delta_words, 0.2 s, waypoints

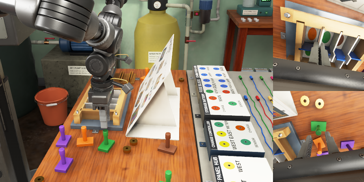R -110 517 800, 0 100 0, -10 0 -100, 34. L -122 553 1088, 0 100 0, -9 0 -100, 3. Base. Camera 624, -1 45 89, 100 2 0

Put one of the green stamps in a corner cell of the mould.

R left 1 down 5 open 1 L down 2 close 3 B500500500
